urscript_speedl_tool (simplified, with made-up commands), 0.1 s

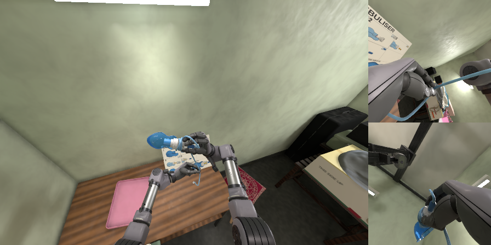R 7 375 307, -92 -26 -31, 25 -97 5, 26, tips 15 25 125, 22 65 125, 5 68 126, -12 43 56, -28 40 51. L 79 661 367, 95 -18 -26, -29 -17 -94, 0, tips 15 -37 126, 21 -54 126, 5 -51 127, -12 -43 56, -28 -40 51. Base. Head 6 40. Camera 1028, 0 64 77, 100 0 0

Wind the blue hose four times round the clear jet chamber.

right: speedl(in_tool([-0.065, -0.037, 0.045, 0.40, -0.51, -0.69]), a=5)
right: rq_move(226)
right: set_thumb([0.000, 0.000, 0.000])
right: set_index([0.000, 0.000, 0.000])
right: set_middle([0.000, 0.000, 0.000])
right: set_ring([0.000, 0.000, 0.000])
right: set_little([0.000, 0.000, 0.000])
left: speedl(in_tool([-0.009, 0.024, -0.019, -0.10, 0.13, -0.12]), a=5)
left: rq_move(255)
left: set_thumb([0.000, 0.000, 0.000])
left: set_index([0.000, 0.000, 0.000])
left: set_middle([0.000, 0.000, 0.000])
left: set_ring([0.000, 0.000, 0.000])
left: set_little([0.000, 0.000, 0.000])
set_base([0.000, 0.000, 0.00])
set_head([0.00, 0.00])
